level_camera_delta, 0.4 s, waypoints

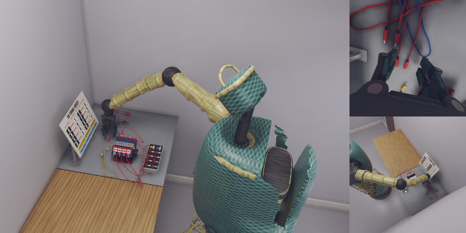R -326 1484 1540, 0 100 -2, 99 0 -16, 58. Base. Camera 1534, 5 65 76, 100 -8 0

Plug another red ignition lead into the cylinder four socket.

R501507500501500501503 B500500500
